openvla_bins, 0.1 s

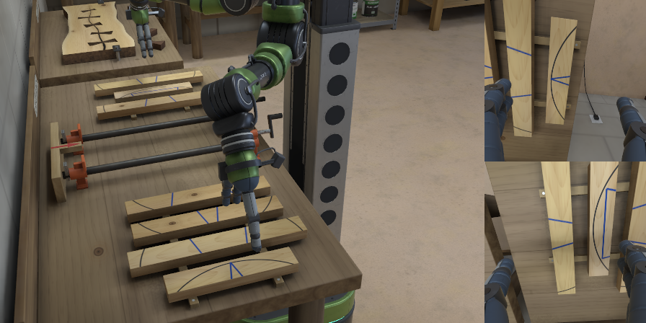R -346 -404 1887, 2 86 52, 32 48 -81, 126, tips 0 -75 146, 12 74 147, -12 74 147. L 2 111 1027, 3 85 52, 32 49 -81, 126, tips 0 75 145, 12 -74 147, -12 -74 147. Base. Camera 799, -2 -85 -52

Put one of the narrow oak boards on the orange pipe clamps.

128 128 128 128 128 128 255 128 128 128 128 128 128 128 128 128 128 128 128 128 128 128 255 128 128 128 128 128 128 128 128 128 131 126 127
